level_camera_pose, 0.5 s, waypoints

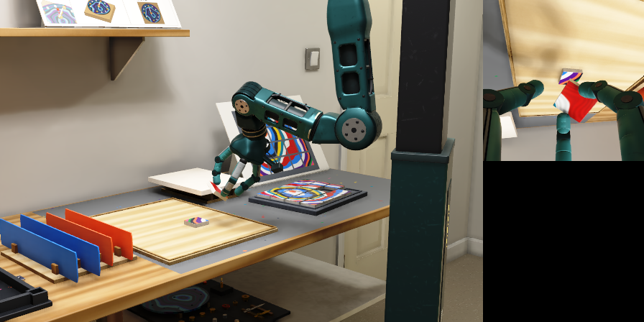R -36 367 1539, -48 87 14, -80 -36 -48, 48, tips 0 -36 153, 26 15 153, -26 15 154. Base. Camera 479, 0 19 98, 100 0 0
R491592635452587514420464452048t500500500i500500500m500500500 B500500500

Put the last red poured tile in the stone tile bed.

R503591653454579540426441531033i485491493m514492494
